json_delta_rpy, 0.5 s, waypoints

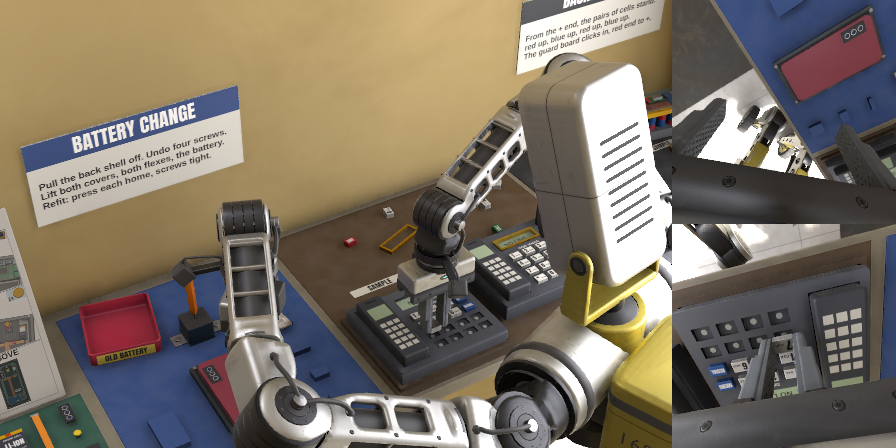R 331 -35 59, 0 0 -100, 35 94 0, 19. L 410 280 186, 0 0 -100, 45 -89 0, 110. Base. Camera -405 1052 1235, 52 -61 -60, -77 -64 -1

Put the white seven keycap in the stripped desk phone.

{"right": {"position": {"x": 1.3, "y": -0.1, "z": -12.5}, "rotation": {"roll": 0.4, "pitch": -0.2, "yaw": -0.5}, "grip": 0.26}, "left": {"position": {"x": -0.2, "y": 0.0, "z": -0.2}}, "base": {"forward": -0.1, "left": 0.0, "turn_left": 0.0}}
